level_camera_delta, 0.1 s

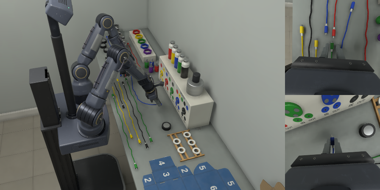R 110 1233 1368, 45 89 -1, 3 -2 -100, 12. L -121 1249 1701, -11 88 45, 97 0 25, 23. Base. Camera 1301, 0 65 76, 100 0 0

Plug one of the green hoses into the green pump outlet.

R541506478502483499488 L500500500 B500500500
